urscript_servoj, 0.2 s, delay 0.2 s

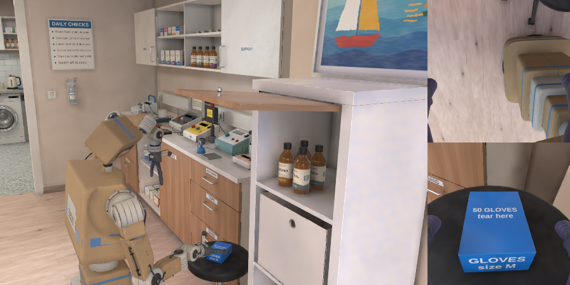R joints 14 -1 -30 83 -1 -20 93, 537 -16 632, 82 47 -33, 50 -87 0, 121, tips 0 -69 146, 0 68 147. L joints 150 36 -116 112 -84 42 -112, 351 281 928, 0 0 -100, 0 -100 0, 126, tips 0 75 146, 0 -74 147. Torso joints 307. Camera -287 -1518 1578, 46 85 -24, 88 -48 0
servoj([0.2507, -0.0217, -0.5194, 1.4532, -0.0206, -0.3538, 1.6231]) # right
rq_move(11) # right
set_thumb([0.000, -0.069, 0.146]) # right
set_index([0.000, 0.068, 0.147]) # right
servoj([2.6250, 0.6360, -2.0178, 1.9622, -1.4608, 0.7388, -1.9479]) # left
rq_move(0) # left
set_thumb([0.000, 0.075, 0.146]) # left
set_index([0.000, -0.074, 0.147]) # left
set_torso([0.307])

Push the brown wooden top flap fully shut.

servoj([0.2230, 0.0113, -0.5355, 1.5653, -0.0127, -0.4215, 1.6415]) # right
rq_move(12) # right
set_thumb([0.000, -0.068, 0.146]) # right
set_index([0.000, 0.069, 0.147]) # right
servoj([2.6266, 0.6344, -2.0180, 1.9595, -1.4624, 0.7399, -1.9503]) # left
set_torso([0.306])
